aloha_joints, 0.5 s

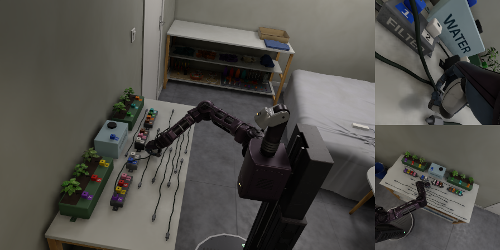R joints 95 45 -124 90 48 -62 80, 569 -301 8, -9 -26 -96, 94 -34 0, 0, tips 15 28 91, 16 45 92, 5 37 62, -8 34 55, -18 33 50. Torso joints 581. Base. Camera 365 904 1075, 2 -82 -57, -99 -10 12
[1.654, 0.792, -2.167, 1.572, 0.840, -1.086, 1.401, 0.00, 0.015, 0.028, 0.091, 0.016, 0.045, 0.092, 0.005, 0.037, 0.062, -0.008, 0.034, 0.055, -0.018, 0.033, 0.050, 0.581, 0.000, 0.000, 0.000]

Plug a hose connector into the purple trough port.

[1.714, 0.797, -2.123, 1.600, 0.910, -1.126, 1.361, 0.00, 0.017, 0.046, 0.081, 0.019, 0.029, 0.080, 0.005, 0.037, 0.056, -0.008, 0.034, 0.051, -0.017, 0.033, 0.046, 0.581, 0.000, 0.000, 0.000]
